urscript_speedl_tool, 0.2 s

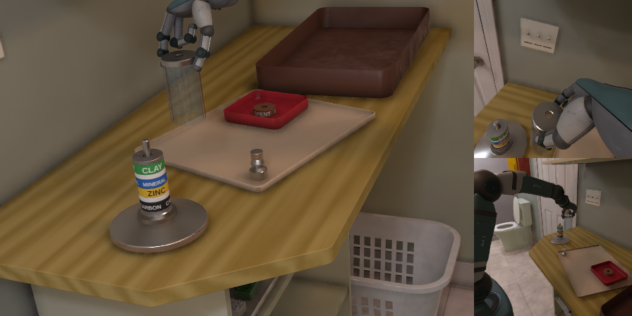R -121 327 1092, -27 88 -39, -81 0 58, 34, tips 15 12 124, 15 79 126, 6 44 64. Base. Camera 565, -4 42 91, 100 10 0

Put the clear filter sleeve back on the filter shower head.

speedl(in_tool([0.229, -0.024, 0.026, 0.15, 0.00, -0.27]), a=5)
rq_move(204)
set_thumb([0.000, 0.000, 0.000])
set_index([0.000, 0.000, 0.000])
set_middle([0.000, 0.005, -0.003])
set_base([0.000, 0.000, 0.00])
